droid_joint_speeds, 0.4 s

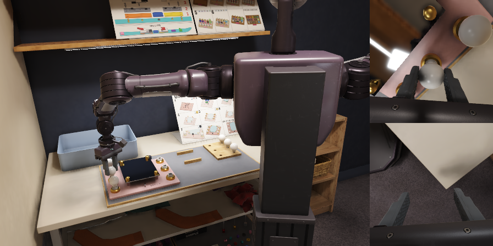R joints 102 46 -117 105 -70 4 65, 462 -218 921, 0 0 -100, 99 -14 0, 69. L joints 83 114 -110 85 -63 5 127, 177 662 857, 0 0 -100, -90 43 0, 38. Torso joints 761. Base. Camera -868 169 1459, 93 14 -34, 14 -99 -4

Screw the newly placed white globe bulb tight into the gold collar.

[0.00, 0.00, 0.00, 0.00, 0.00, 0.00, 0.00, 0.37, -0.15, -0.03, 0.07, 0.00, 0.05, 0.06, -0.77, 0.67, -0.002, 0.000, 0.000, 0.000]
